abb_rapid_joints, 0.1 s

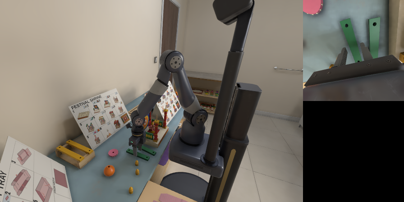R joints -41 35 110 0 35 42, 327 234 31, 0 1 -100, -3 -100 -1, 42. Torso joints 477. Base. Camera -4 801 632, 37 -84 -39, -91 -42 3
MoveAbsJ [-41.0,35.0,109.9,0.3,34.6,42.3], vmax, fine, tool0;
g_MoveTo 41.9;
Set_torso [476.8];
Set_base [0.0,0.0,0.0];

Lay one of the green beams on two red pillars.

MoveAbsJ [-40.9,37.2,110.2,0.3,32.0,42.2], vmax, fine, tool0;
Set_base [-0.1,-0.1,0.0];
